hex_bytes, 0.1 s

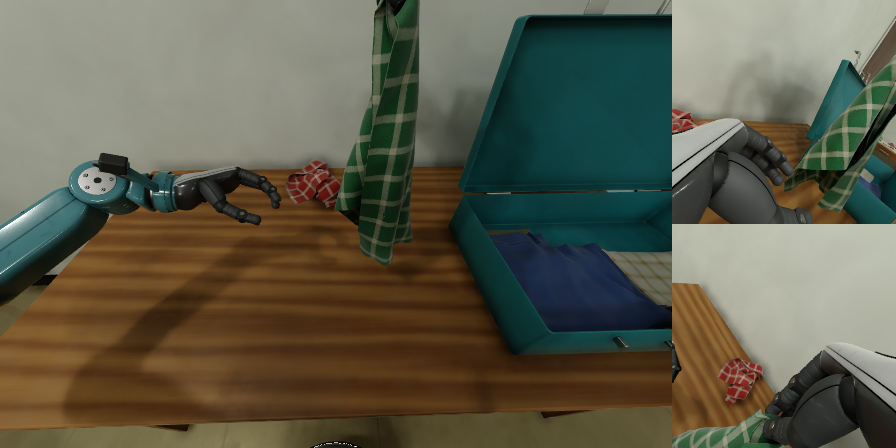R 53 5 319, 0 100 0, -32 0 95, 0, tips 15 35 125, 21 49 125, 4 49 125. L -122 267 299, 85 32 -41, -43 0 -90, 38, tips 15 -21 125, 21 -73 126, 4 -73 125. Base. Head 0 46. Camera 477, 0 72 70, 100 0 0

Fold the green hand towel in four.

800800800800800800FFF8008008008008008008008008007E97CA8767D88128079BE800800800800800800800800800800800800800800
